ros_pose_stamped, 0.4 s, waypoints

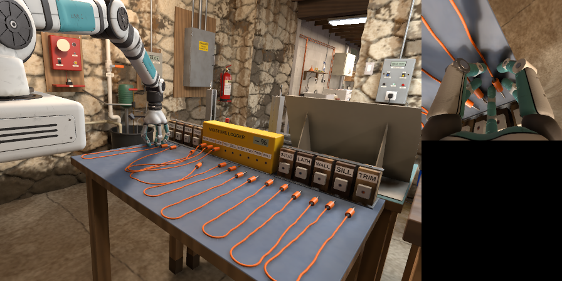R 651 395 775, 0 1 -100, 100 7 0, 43, tips 0 -29 146, 28 -9 146, 17 24 147, -17 24 147, -28 -9 147. Base. Camera 5 -519 1074, 72 65 -24, 68 -74 6
pose: {position: {x: 0.6512, y: 0.3954, z: 0.7750}, orientation: {x: -0.682, y: -0.731, z: -0.003, w: 0.003}}
gripper: {position: 0.0428}
thumb: {thumb_x: 0.0000, thumb_y: -0.0293, thumb_z: 0.1465}
index: {index_x: 0.0281, index_y: -0.0093, index_z: 0.1462}
middle: {middle_x: 0.0172, middle_y: 0.0237, middle_z: 0.1469}
ring: {ring_x: -0.0175, ring_y: 0.0239, ring_z: 0.1467}
little: {little_x: -0.0280, little_y: -0.0094, little_z: 0.1467}
base: {forward: 0.0000, left: 0.0000, turn_left: 0.000}

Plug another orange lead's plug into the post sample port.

pose: {position: {x: 0.6506, y: 0.3955, z: 0.7730}, orientation: {x: -0.682, y: -0.732, z: -0.002, w: 0.004}}
gripper: {position: 0.0137}
thumb: {thumb_x: 0.0000, thumb_y: -0.0135, thumb_z: 0.1466}
index: {index_x: 0.0131, index_y: -0.0041, index_z: 0.1464}
middle: {middle_x: 0.0113, middle_y: 0.0149, middle_z: 0.1467}
ring: {ring_x: -0.0076, ring_y: 0.0106, ring_z: 0.1465}
little: {little_x: -0.0120, little_y: -0.0042, little_z: 0.1469}
base: {forward: -0.0002, left: 0.0003, turn_left: 0.000}
